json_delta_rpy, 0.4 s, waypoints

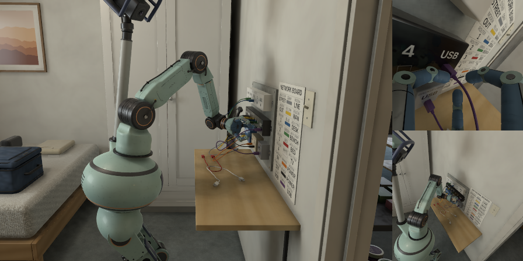R 513 -11 1031, 43 -90 -2, -90 -43 -1, 29, tips 0 -22 133, 20 11 132, -20 11 132. Base. Camera -144 -1226 1344, 29 93 -23, 96 -30 1

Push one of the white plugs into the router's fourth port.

{"arm": {"position": {"x": -14.0, "y": 16.9, "z": -0.1}, "rotation": {"roll": 0.5, "pitch": -0.2, "yaw": -0.3}, "grip": 0.20, "thumb": {"thumb_x": 0.0, "thumb_y": 0.0, "thumb_z": 0.3}, "index": {"index_x": -0.3, "index_y": -0.1, "index_z": 0.1}, "middle": {"middle_x": 1.0, "middle_y": 0.0, "middle_z": -0.1}}, "base": {"forward": 0.1, "left": 0.0, "turn_left": 0.0}}
